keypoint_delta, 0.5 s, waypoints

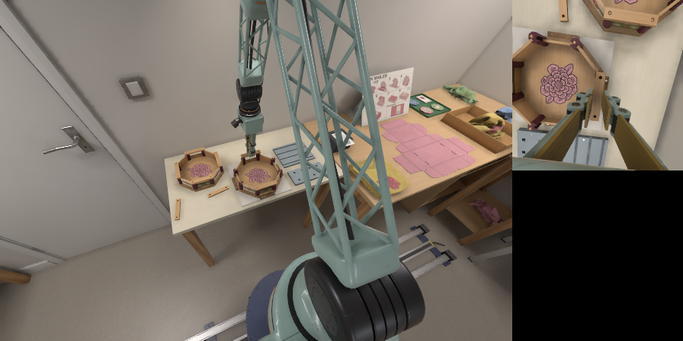R -28 704 701, 0 100 0, -36 0 93, 19. Camera 807, 0 78 63, 100 0 0

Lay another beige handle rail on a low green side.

R499509500494500517507500483
